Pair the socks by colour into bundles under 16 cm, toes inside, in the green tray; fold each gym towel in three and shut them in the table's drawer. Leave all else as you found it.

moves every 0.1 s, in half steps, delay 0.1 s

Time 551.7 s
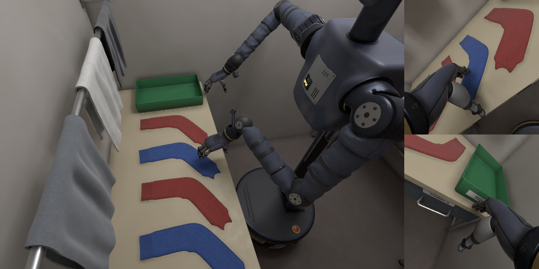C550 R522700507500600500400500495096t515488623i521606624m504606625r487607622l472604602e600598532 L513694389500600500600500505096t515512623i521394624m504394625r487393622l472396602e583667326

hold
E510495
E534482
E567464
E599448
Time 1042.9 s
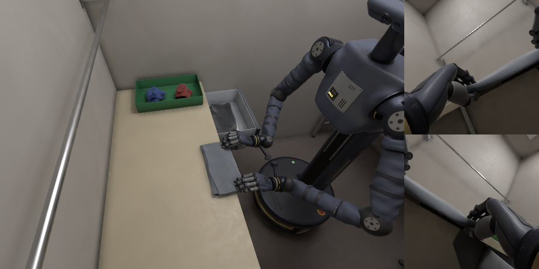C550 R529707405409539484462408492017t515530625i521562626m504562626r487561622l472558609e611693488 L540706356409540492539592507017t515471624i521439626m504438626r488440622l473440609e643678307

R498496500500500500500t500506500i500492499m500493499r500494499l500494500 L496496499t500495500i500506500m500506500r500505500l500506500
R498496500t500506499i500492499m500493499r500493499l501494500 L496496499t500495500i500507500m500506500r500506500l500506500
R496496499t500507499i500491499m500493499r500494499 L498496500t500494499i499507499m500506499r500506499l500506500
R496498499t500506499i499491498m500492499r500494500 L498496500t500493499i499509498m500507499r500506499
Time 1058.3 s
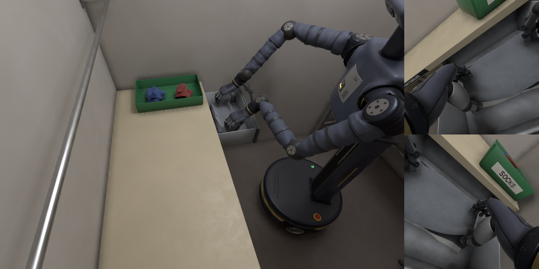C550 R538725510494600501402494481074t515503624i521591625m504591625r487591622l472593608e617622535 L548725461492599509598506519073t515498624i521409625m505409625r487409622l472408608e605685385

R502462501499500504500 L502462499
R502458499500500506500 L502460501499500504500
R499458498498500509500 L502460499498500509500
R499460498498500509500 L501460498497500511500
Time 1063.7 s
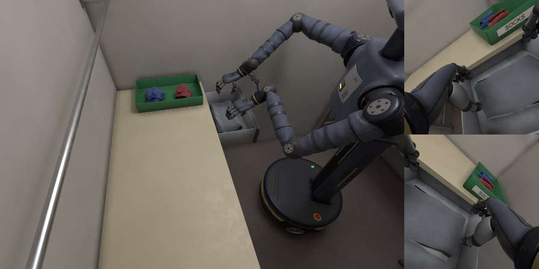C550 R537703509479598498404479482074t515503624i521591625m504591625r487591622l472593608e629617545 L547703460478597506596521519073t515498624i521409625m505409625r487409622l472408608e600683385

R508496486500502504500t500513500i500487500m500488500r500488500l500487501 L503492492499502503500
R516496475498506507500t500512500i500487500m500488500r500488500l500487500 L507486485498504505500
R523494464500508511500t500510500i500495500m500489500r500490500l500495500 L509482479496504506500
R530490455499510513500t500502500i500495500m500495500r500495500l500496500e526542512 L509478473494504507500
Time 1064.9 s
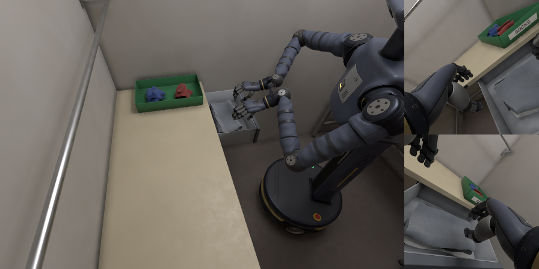C550 R557700488449586502414449503031t515525624i521571625m504571625r487572622l472575609e644640549 L552691442462592499592538505073t515498624i521409625m505409625r487409622l472408608e598683367

R565510503500494517500 L507486467499508509500
R563512504501492515500 L506486470501508508500
R564514506500492513500 L508488469501508508500
R562516506499494513500e545502511 L508490469501506508500
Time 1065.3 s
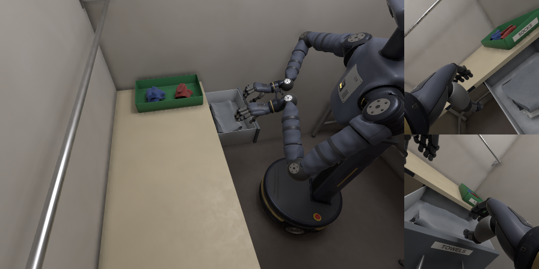C550 R570701489438579499421438500036t515522624i521572625m504572625r487572622l472575609e656643553 L554687435455589501589545498073t515498624i521409625m505409625r487409622l472408608e598681357

R560518507499494515500e540502509 L508492469499506509500
R559522508500492517500e537508503 L506490466500508511500
R554528507499490520500e532512499 L507488461500510513500
R536538504499488520500e512520493 L507492457500512513500
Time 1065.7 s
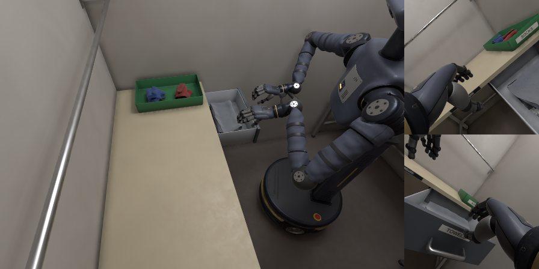C550 R584704490430571496429429496036t515521624i521572625m504572625r487572622l472575609e665644554 L555685428449586504585552493073t515498624i521409625m505409625r487409622l472408608e599680346

R517550504498488518500e493530488 L506494459502510512500
R503558503499490513500e483536483 L503496467501508508500
R501562502499492509500e480536480 L501496474500506506500
R499556503500494506500 L501496480502506506500
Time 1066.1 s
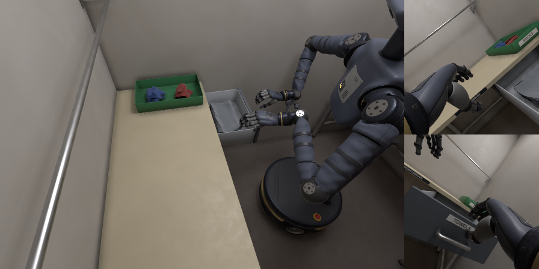C550 R589714491421561488440421491036t515521624i521572625m504572625r487572622l472575609e665650552 L556683419442581509580559487073t515498624i521409625m505409625r487409622l472408608e602676332

R501548502500496504500 L501498485501504504500
R501534502499496503500 L500500489501502502500
R499520503 L498500494501502502500
R499510503
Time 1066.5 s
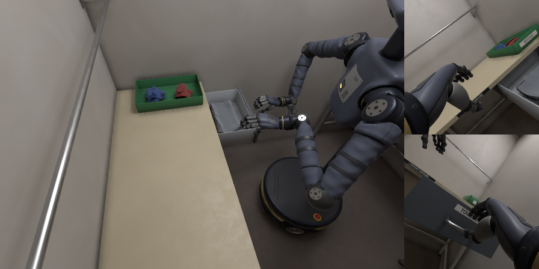C550 R589725491419557484444418489036t515521624i521572625m504572625r487572622l472575609e662657548 L556682416440579512578561485073t515498624i521409625m505409625r487409622l472408608e604673326

L499500498
hold
hold
R497502499
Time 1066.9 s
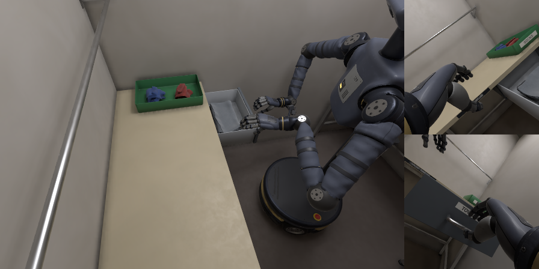C550 R589726491420557484444418489036t515521624i521572625m504572625r487572622l472575609e662657547 L556682416440579512577562485073t515498624i521409625m505409625r487409622l472408608e604672325

R495504498
R489508498
R484510497
R480514497
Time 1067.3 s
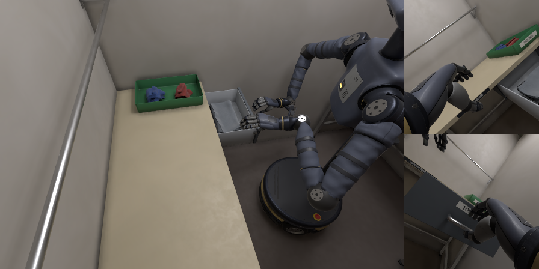C550 R587727491420557484444418489036t515521624i521572625m504572625r487572622l472575609e661658547 L556682416440579512577562485073t515498624i521409625m505409625r487409622l472408608e604672325

R477516496
R479514495
R482512496
R489510498
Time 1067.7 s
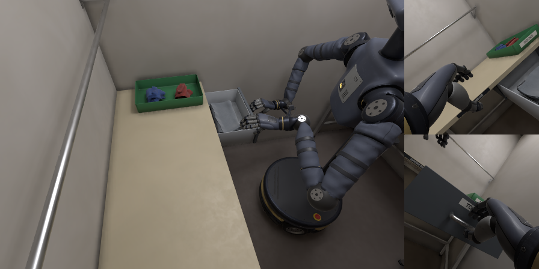C550 R582731490420557484444418489036t515521624i521572625m504572625r487572622l472575609e658661544 L556682416440579512577562485073t515498624i521409625m505409625r487409622l472408608e604672325

R493506498
hold
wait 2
Rt500504500i500496500m500495500r500495500l500495500
hold
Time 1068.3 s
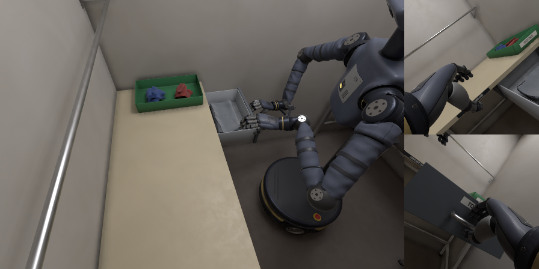C550 R580732490420557484444418489036t515521624i521572625m504572625r487572622l472575609e657662543 L556682416440579512577562485073t515498624i521409625m505409625r487409622l472408608e604672325

Ri500496500m500495500r500495500l500495500
Rt500503500i500496500m500495500r500495500l500495500
Rt500503500i500496500m500495500r500495500l500495500
Ri500496500m500495500r500495500l500495500
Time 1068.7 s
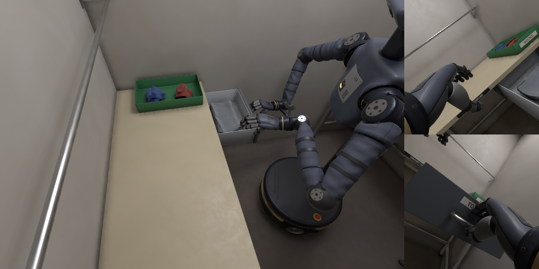C550 R580732490420557484444418489026t515526624i521567625m504566625r487566622l472569609e657662543 L556682416440579512577562485073t515498624i521409625m505409625r487409622l472408608e604672325

Rt500503500i500496500m500495500r500495500l501495500
Rt500499500i500496500m500495500r500495500l501495500
Ri500496500m500495500r500495500l500495500
Ri500495500m500495500r500495500l500495500
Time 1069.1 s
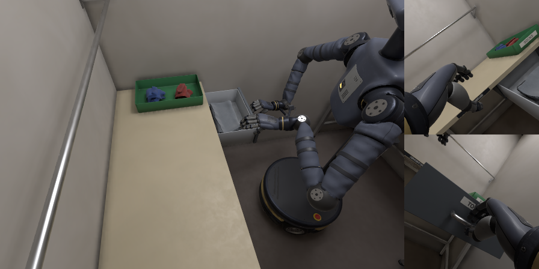C550 R580732490420557484444418489018t515527624i521562625m504559625r487559622l473562609e657662543 L556682416440579512577562485073t515498624i521409625m505409625r487409622l472408608e604672325

Ri500495500m500495500r500494500l500495500
Ri500495500m500495500r500495500l500495500
Ri500495500m500496500l500496500
Ri500495500
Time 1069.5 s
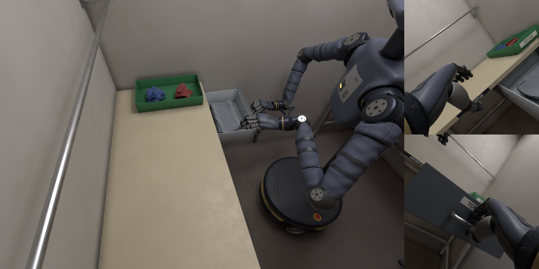C550 R580732490420557484444418489013t515526624i521556625m504553626r487552622l472555609e657662543 L556682416440579512577562485073t515498624i521409625m505409625r487409622l472408608e604672325

Rt500505499i500498499m500499499
Rt501515497i499494497m500497498
Rt500503500i500499500m500499500r500499500l500499500
Rt501511498i500496499m500497499r500495500l500496500
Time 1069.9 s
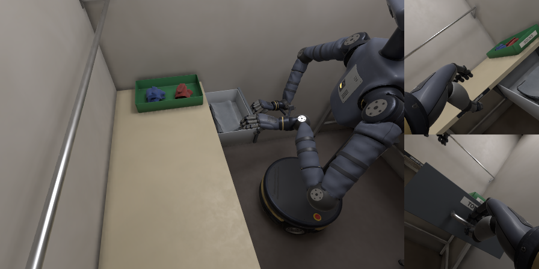C550 R581732490420558484444418489007t515529624i521550624m504550625r487551622l472553609e657662543 L556682416440579512577562485073t515498624i521409625m505409625r487409622l472408608e604672325

Rt502521493i499490496m501494497r501496498
Rt503528489i499487494m501493496r501495497
Ri499489495r501494497
Rt502527490i498488495m500493497r501496498
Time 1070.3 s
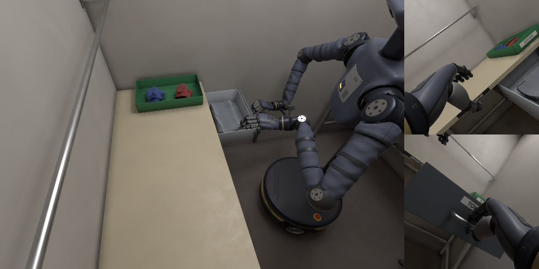C550 R580732490420558484444418489003t516531624i522548624m505549624r487550622l472549609e657662543 L556682416440579512577562485073t515498624i521409625m505409625r487409622l472408608e604672325

hold
Rr501495498
Rm501493496
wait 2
R502494499
hold
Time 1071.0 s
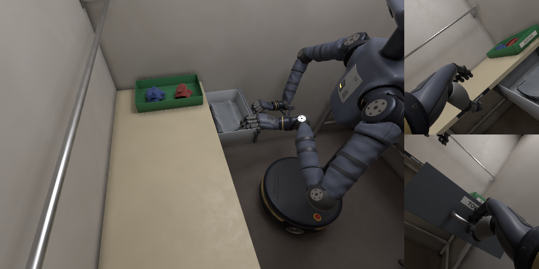C550 R580732490420557484444418489003t515530624i521548624m505548625r487550622l472549609e656662543 L556682416440579512577562485073t515498624i521409625m505409625r487409622l472408608e604672325

hold
R497494499
R493494498
R484494497
R474494495t503528489i499490495
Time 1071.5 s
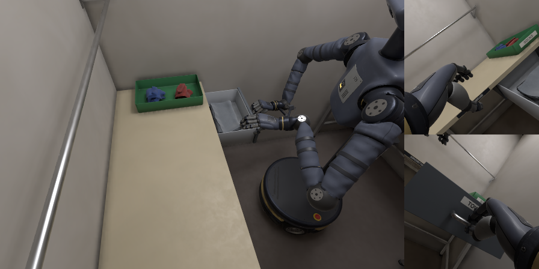C550 R580732490420558484443418489002t515530624i521547624m505548625r487549622l472549609e656662543 L556682416440579512577562485073t515498624i521409625m505409625r487409622l472408608e604672325

R467494493
R463494493e476500492
R463494493
R463494493
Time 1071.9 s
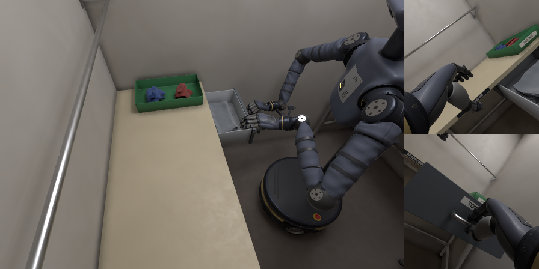C550 R573732488420558484444418489002t515530624i521547624m505548624r487549622l472549609e653663541 L556682416440579512577562485073t515498624i521409625m505409625r487409622l472408608e604672325

R463494493
R463494493
R465494492
R465494492
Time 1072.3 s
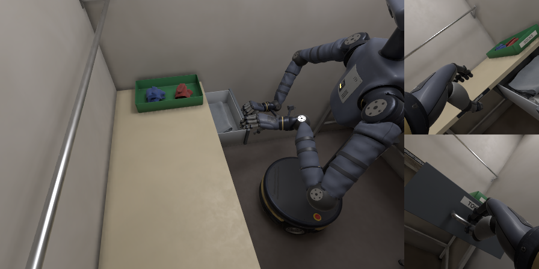C550 R565732487420557484444418489002t515530624i521547624m505547624r487549622l472549609e648664539 L556682416440579512577562485073t515498624i521409625m505409625r487409622l472408608e604672325

R465494492
R465494492
R467494491
R467494491
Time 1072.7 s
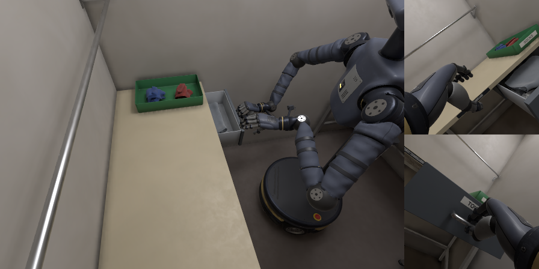C550 R557732485420557484444418489002t515530624i521547624m505547624r487549622l472549609e644665536 L556682416440579512577562485073t515498624i521409625m505409625r487409622l472408608e604672325

R465494492e475498486
R465494492e474498486
R465494492
R467494491
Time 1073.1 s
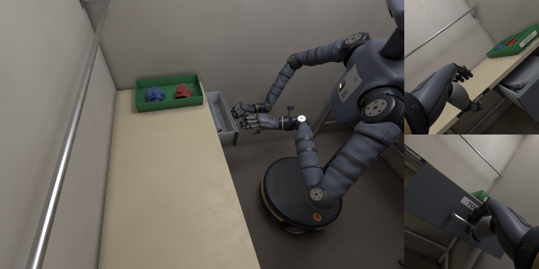C550 R549732484420557484444418489002t515530624i521547624m505547624r487549622l472549609e639666532 L556682416440579512577562485073t515498624i521409625m505409625r487409622l472408608e604672325

R467494491
R467494491
R467494491
R465494492
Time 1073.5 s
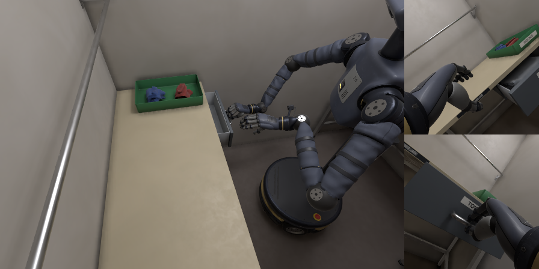C550 R541732483420557484444418489002t515530624i521547624m505547624r487549622l472549609e635667529 L556682416440579512577562485073t515498624i521409625m505409625r487409622l472408608e604672325

R465494492t504529489i498491496r501495497
R467494491
R467494491
R467494491
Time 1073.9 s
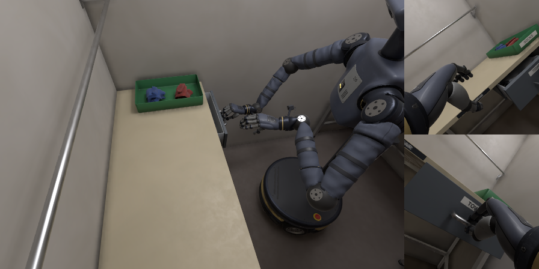C550 R533732481420557484444418489002t515530624i519547624m505547624r487549621l472549609e631668524 L556682416440579512577562485073t515498624i521409625m505409625r487409622l472408608e604672325

R465494492
R465494492
R465494492
R467494491
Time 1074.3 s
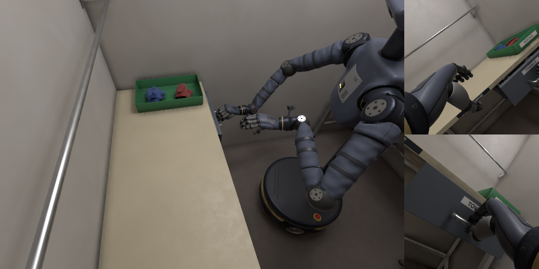C550 R525732480420557484444418489002t515530624i519547624m505547624r487549621l472549609e626668518 L556682416440579512577562485073t515498624i521409625m505409625r487409622l472408608e604672325

R469494492
R474494493
R483494494
R490494495
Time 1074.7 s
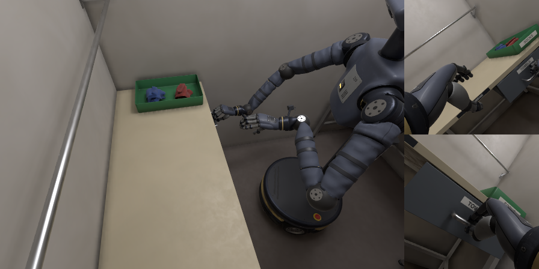C550 R519732478420557484444418489002t515530624i519547624m505547624r487549621l472549609e622669512 L556682416440579512577562485073t515498624i521409625m505409625r487409622l472408608e604672325

hold
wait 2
R499494498
R497494497
R494494496
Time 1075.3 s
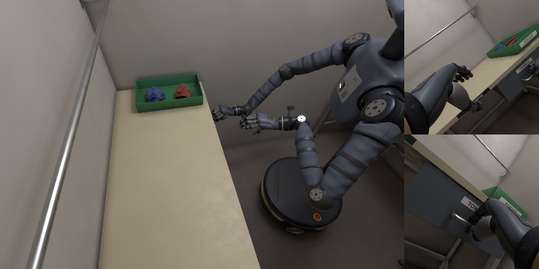C550 R518732478420557484444418489002t515530624i519547624m505547624r487549621l472549609e621669510 L556682416440579512577562485073t515498624i521409625m505409625r487409622l472408608e604672325

R492494497
R494494496
R497494497
hold
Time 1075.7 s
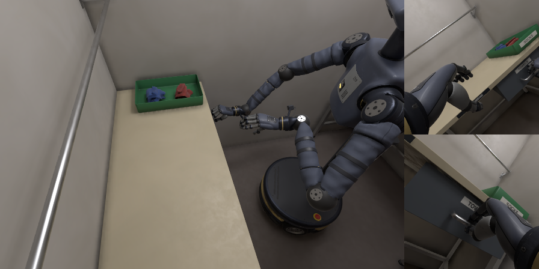C550 R516732478420557484444418489002t515530624i519547624m505547624r487549621l472549609e620669509 L556682416440579512577562485073t515498624i521409625m505409625r487409622l472408608e604672325

Rm500495497r501496498
hold
Rt503529488i501492496
hold
R499494496
R497494497i499493497
R494494496i499494498m500496498
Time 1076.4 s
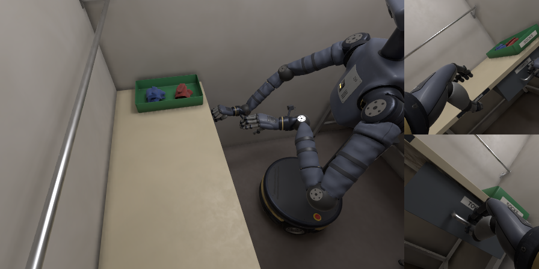C550 R516732478420557484444418489002t515530624i521547624m504547624r487549621l472549609e620669508 L556682416440579512577562485073t515498624i521409625m505409625r487409622l472408608e604672325

R494494496r501497499
Ri500493497
R495492498
Ri499494497m500498499l501499499
Rt504529489i499496498
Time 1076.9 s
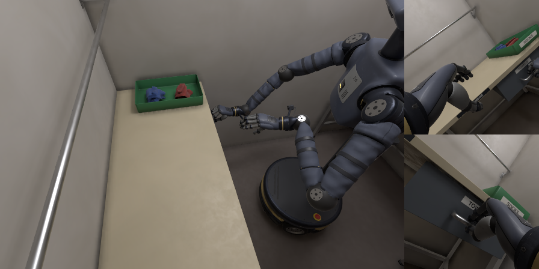C550 R516732478420558484444418489000t515531623i521546624m504545624r488548621l472549609e620669507 L556682416440579512577562485073t515498624i521409625m505409625r487409622l472408608e604672325

Rt503522493i499497498
R499492498t501507499i500499500m500499500r500499500l500500501
R504492499t500499500i501501500m500501500r500501500l500501501
Rt500499499i501502500m500503500r500503500l500503500
Rt501500499i501504500m500504500r500504500l499505500
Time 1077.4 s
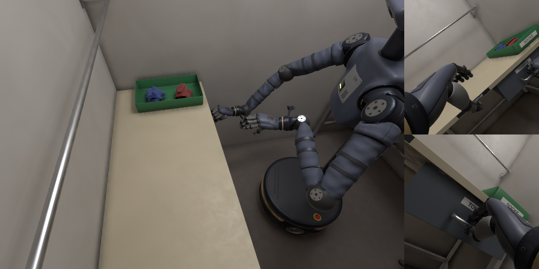C550 R516731477419557484444418489005t514526624i521546624m504546624r488548621l473550610e620669508 L556682416440579512577562485073t515498624i521409625m505409625r487409622l472408608e604672325

R504502500t501500499i501505500m500505500r500505500l500505500
Rt501494500i500517502m500514501r500516501l500518500
Rt501491500i500516501m500519501
Rt501493500i499516501m500516501r500509500
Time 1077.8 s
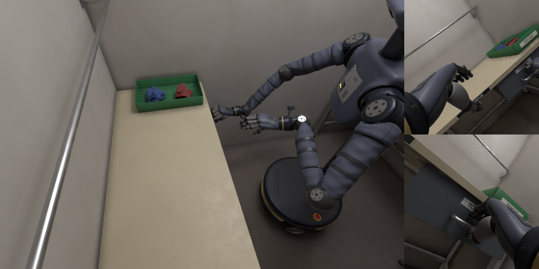C550 R516731477419557484444418489022t515521624i522558625m504557624r488560622l472563610e620669508 L556682415440579512577562485073t515498624i521409625m505409625r487409622l472408608e604672325

Rt500500501m500509501r500508500l500507500
Rt500505501
Rt500506500
Rm500501500
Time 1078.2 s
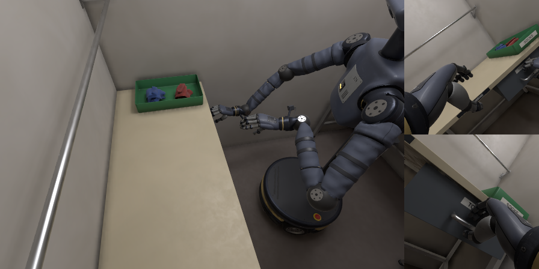C550 R516731477420557484444418489035t515520625i521570625m504570625r488570622l472573609e620669508 L556682415440579512577562485073t515498624i521409625m505409625r487409622l472408608e604672325

R500500500
Rt500501500
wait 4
R500502500
hold
hold
hold
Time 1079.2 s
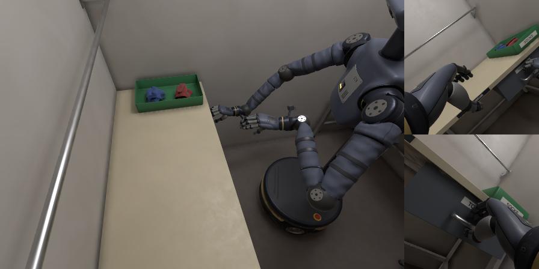C550 R516732477420557484444418489032t515523624i521570625m504571625r488571622l472573609e620669508 L556682416440579512577562485073t515498624i521409625m505409625r487409622l472408608e604672325

R504496500t500491500i500509500m500509500r500509500l500509500
R513492501t500490500i500510500m500510500r500510500
R524486506i500508500l500507500e510484537
R535480508
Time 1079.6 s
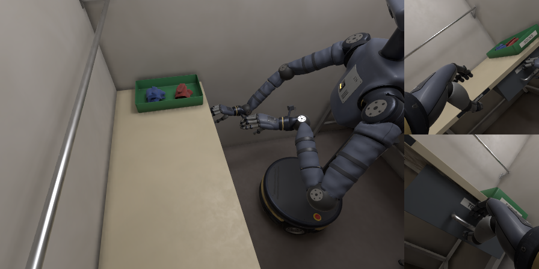C550 R518731478420557484444418489049t515515624i521578625m504579625r488579622l472581610e621669510 L556682415440579512577562485073t515498624i521409625m505409625r487409622l472408608e604672325

R544472509
R548468510499500498500
R550468509501500497500
R552468506501498497500
